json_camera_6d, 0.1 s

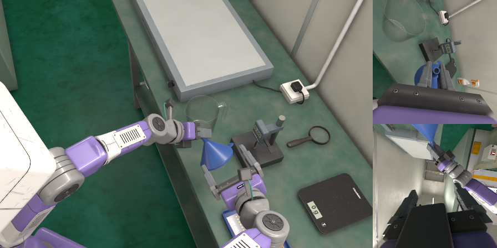R 95 92 918, -31 -58 76, -88 47 0, 94. L 57 32 1173, 69 7 72, 73 -13 -68, 19. Camera 1211, 5 -56 -83
{"right": {"position": [0.095, 0.092, 0.918], "rotation": [0.358, 0.666, 0.654, -0.881, 0.474, -0.002], "gripper": 0.094}, "left": {"position": [0.057, 0.032, 1.173], "rotation": [-0.042, -0.989, 0.139, 0.726, -0.126, -0.676], "gripper": 0.019}}

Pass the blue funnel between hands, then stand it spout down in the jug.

{"right": {"position": [0.096, 0.072, 0.937], "rotation": [0.481, 0.605, 0.634, -0.793, 0.609, 0.021], "gripper": 0.054}, "left": {"position": [0.042, 0.029, 1.168], "rotation": [-0.151, -0.960, 0.238, 0.689, -0.274, -0.671], "gripper": 0.001}}
